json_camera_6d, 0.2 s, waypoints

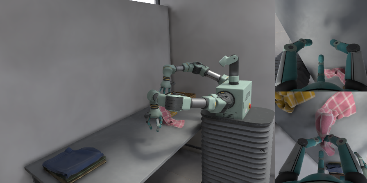R 230 46 1730, -8 95 29, -2 29 -96, 34, tips 0 -4 144, 10 8 146, -50 29 147. L 132 260 1424, 9 97 23, -94 0 33, 56, tips 0 36 147, 31 -18 146, -31 -18 147. Base. Camera 1492, -8 -97 -24
{"right": {"position": [0.230, 0.046, 1.730], "rotation": [0.996, 0.084, 0.003, -0.022, 0.291, -0.956], "gripper": 0.034, "thumb": [0.000, -0.004, 0.144], "index": [0.010, 0.008, 0.146], "middle": [-0.050, 0.029, 0.147]}, "left": {"position": [0.132, 0.260, 1.424], "rotation": [-0.317, 0.250, -0.915, -0.945, 0.004, 0.328], "gripper": 0.056, "thumb": [0.000, 0.036, 0.147], "index": [0.031, -0.018, 0.146], "middle": [-0.031, -0.018, 0.147]}, "base": [0.000, 0.000, 0.000]}

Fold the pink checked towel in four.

{"right": {"position": [0.221, 0.060, 1.741], "rotation": [0.993, 0.086, 0.077, 0.048, 0.303, -0.952], "gripper": 0.019, "thumb": [0.000, 0.003, 0.141], "index": [-0.002, -0.001, 0.138], "middle": [-0.050, 0.029, 0.147]}, "left": {"position": [0.132, 0.260, 1.424], "rotation": [-0.317, 0.249, -0.915, -0.945, 0.004, 0.328], "gripper": 0.056, "thumb": [0.000, 0.036, 0.147], "index": [0.031, -0.018, 0.146], "middle": [-0.031, -0.018, 0.147]}, "base": [0.000, 0.000, 0.000]}
